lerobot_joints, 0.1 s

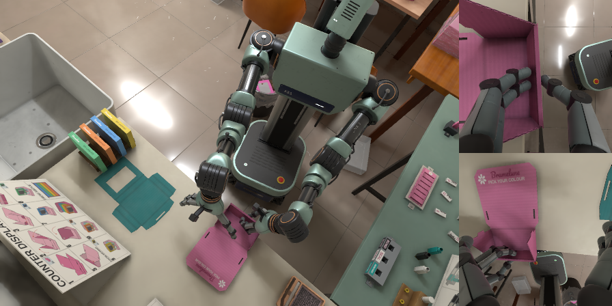R joints 77 -7 43 3 -107 111, 725 -148 119, 20 10 -97, -21 -97 -14, 126, tips 0 -98 129, 12 98 131, -12 98 132. L joints 64 -15 45 25 -108 3, 638 -23 24, -11 -49 -87, -95 31 -5, 12, tips 0 15 145, 12 -15 147, -12 -14 146. Torso joints 531. Base. Camera 950 -100 1039, -46 -8 -89, -39 91 12
{"right_j1.pos": 77.0, "right_j2.pos": -6.8, "right_j3.pos": 42.7, "right_j4.pos": 2.8, "right_j5.pos": -107.3, "right_j6.pos": 110.7, "right_grip.pos": 100, "right_thumb_x.pos": 0.0, "right_thumb_y.pos": -97.9, "right_thumb_z.pos": 129.1, "right_index_x.pos": 11.5, "right_index_y.pos": 97.9, "right_index_z.pos": 131.5, "right_middle_x.pos": -11.5, "right_middle_y.pos": 98.3, "right_middle_z.pos": 131.6, "left_j1.pos": 63.8, "left_j2.pos": -15.0, "left_j3.pos": 45.4, "left_j4.pos": 24.7, "left_j5.pos": -107.8, "left_j6.pos": 2.7, "left_grip.pos": 10, "left_thumb_x.pos": 0.0, "left_thumb_y.pos": 15.1, "left_thumb_z.pos": 145.3, "left_index_x.pos": 11.5, "left_index_y.pos": -14.6, "left_index_z.pos": 146.8, "left_middle_x.pos": -11.5, "left_middle_y.pos": -13.9, "left_middle_z.pos": 146.5, "t1.pos": 531.4, "forward.pos": 0.0, "left.pos": 0.0, "turn_left.pos": 0.0}

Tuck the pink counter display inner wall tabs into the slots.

{"right_j1.pos": 77.1, "right_j2.pos": -6.6, "right_j3.pos": 42.6, "right_j4.pos": 2.8, "right_j5.pos": -107.5, "right_j6.pos": 110.6, "right_grip.pos": 100, "right_thumb_x.pos": 0.0, "right_thumb_y.pos": -97.7, "right_thumb_z.pos": 128.8, "right_index_x.pos": 11.5, "right_index_y.pos": 98.5, "right_index_z.pos": 130.9, "right_middle_x.pos": -11.5, "right_middle_y.pos": 98.2, "right_middle_z.pos": 131.5, "left_j1.pos": 68.0, "left_j2.pos": -16.1, "left_j3.pos": 38.2, "left_j4.pos": 21.2, "left_j5.pos": -107.4, "left_j6.pos": -0.5, "left_grip.pos": 6, "left_thumb_x.pos": 0.0, "left_thumb_y.pos": 12.3, "left_thumb_z.pos": 143.9, "left_index_x.pos": 11.5, "left_index_y.pos": -14.9, "left_index_z.pos": 146.5, "left_middle_x.pos": -11.5, "left_middle_y.pos": -12.3, "left_middle_z.pos": 146.5, "t1.pos": 531.2, "forward.pos": -0.1, "left.pos": 0.1, "turn_left.pos": 0.0}
